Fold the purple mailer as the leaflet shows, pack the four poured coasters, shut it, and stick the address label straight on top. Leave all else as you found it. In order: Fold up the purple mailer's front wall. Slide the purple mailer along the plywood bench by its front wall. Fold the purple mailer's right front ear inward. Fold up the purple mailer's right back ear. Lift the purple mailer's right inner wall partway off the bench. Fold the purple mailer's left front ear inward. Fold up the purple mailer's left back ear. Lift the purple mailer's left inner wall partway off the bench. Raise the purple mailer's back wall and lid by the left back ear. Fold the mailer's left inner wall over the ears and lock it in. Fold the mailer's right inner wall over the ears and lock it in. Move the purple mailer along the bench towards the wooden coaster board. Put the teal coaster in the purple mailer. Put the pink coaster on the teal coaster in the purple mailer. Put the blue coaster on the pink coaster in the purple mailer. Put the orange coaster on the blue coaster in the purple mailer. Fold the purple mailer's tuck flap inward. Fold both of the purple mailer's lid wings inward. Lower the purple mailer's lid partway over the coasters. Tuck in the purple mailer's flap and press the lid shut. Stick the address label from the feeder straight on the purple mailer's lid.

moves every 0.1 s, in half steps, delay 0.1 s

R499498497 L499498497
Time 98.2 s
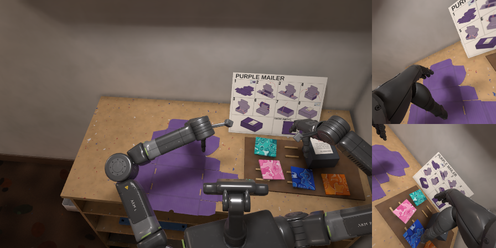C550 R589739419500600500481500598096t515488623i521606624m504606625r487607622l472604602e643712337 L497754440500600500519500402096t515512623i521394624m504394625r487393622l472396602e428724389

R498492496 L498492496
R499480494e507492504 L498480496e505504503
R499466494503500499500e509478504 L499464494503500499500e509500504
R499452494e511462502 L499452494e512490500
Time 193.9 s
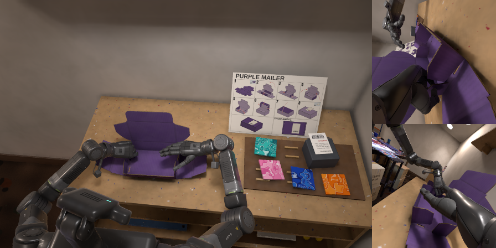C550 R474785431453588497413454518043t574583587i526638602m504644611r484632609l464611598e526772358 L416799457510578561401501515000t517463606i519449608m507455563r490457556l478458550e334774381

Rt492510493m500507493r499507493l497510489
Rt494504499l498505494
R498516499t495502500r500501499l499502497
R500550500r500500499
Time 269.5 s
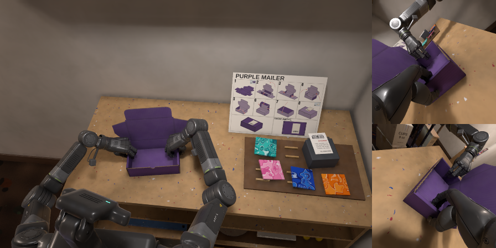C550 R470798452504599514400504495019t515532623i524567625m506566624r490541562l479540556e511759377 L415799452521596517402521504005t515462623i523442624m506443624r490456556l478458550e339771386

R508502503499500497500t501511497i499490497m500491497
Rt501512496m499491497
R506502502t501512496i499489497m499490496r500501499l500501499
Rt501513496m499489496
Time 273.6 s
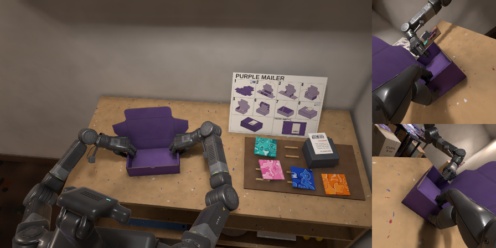C550 R472798451476596513403477498005t515537624i523557624m507557624r489543556l478541551e513763374 L415798451523597510403522504005t515463623i523442624m506442624r489457556l478458550e339771387

R491494447502522501500 L498490496498522499500
R494494465502516501500 L501494498498516499500
hold
hold
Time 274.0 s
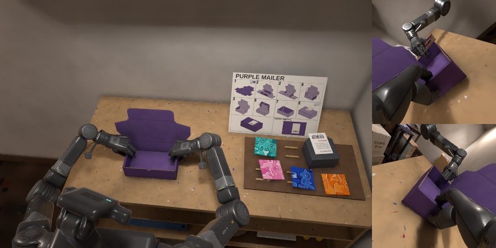C550 R471797443479596517403477511005t515537624i523557624m507557624r489543556l478541551e522771363 L415797451524597507404523516005t515462623i523442624m506442625r489457556l478458550e342768390

hold
L499498497
B500498501
B499490503
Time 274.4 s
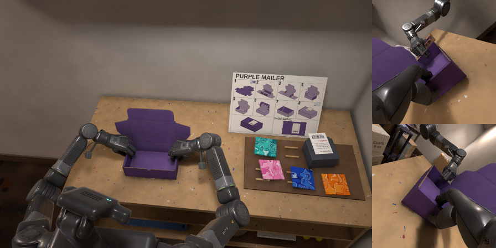C550 R471797443478596516403477511005t515537624i523557624m507557624r489543556l478541551e522771363 L414797451524597506404523516005t515462623i523442624m506442625r490457556l478458550e343768390

Rt500512496i499496498 B499478506
B498466510
B497455513
B497447516
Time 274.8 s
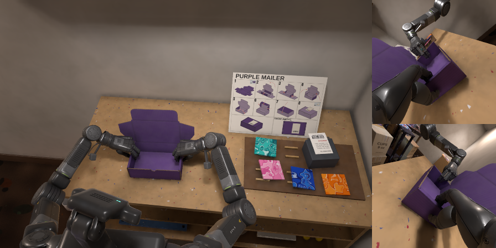C550 R478797442478596516403477509005t515537624i523557624m507557624r489543556l478541551e530771363 L421797449524597507404523514005t515462623i523442624m506442625r490457556l478458550e349768387

B497440518
B496438518
B496438518
B497441518
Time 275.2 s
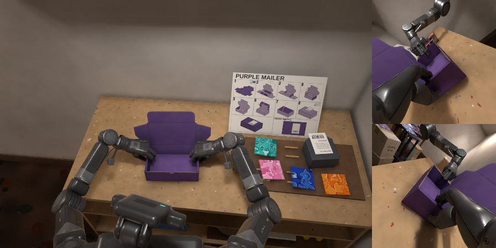C550 R497797440477596515403476504005t515537624i523557624m507557624r489543556l478541551e551771363 L440797443523597508403523509005t515462623i523442624m506442625r490457556l478458550e370768378

B497444517
B497451514
B498461511
L497498498501500498500 B499472508
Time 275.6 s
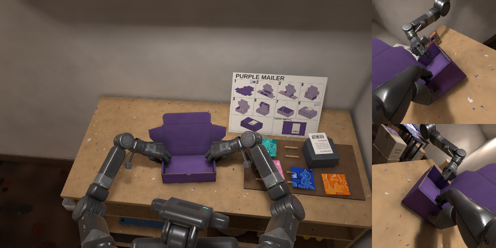C550 R513797439476596514403476499005t515537624i523557624m507557624r489543556l478541551e571771365 L457797440523597509403522505005t515462623i523442624m506442625r490457556l478458550e390768371

B499484505
hold
hold
hold
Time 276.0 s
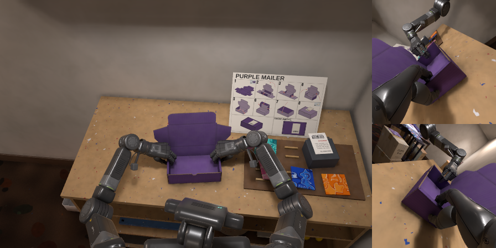C550 R517797439476596513403476498005t515537624i523557624m507557624r489543556l478541551e578771366 L460797439523597510403523503005t515463623i523442624m506442625r490457556l478458550e397768369

hold
hold
hold
hold
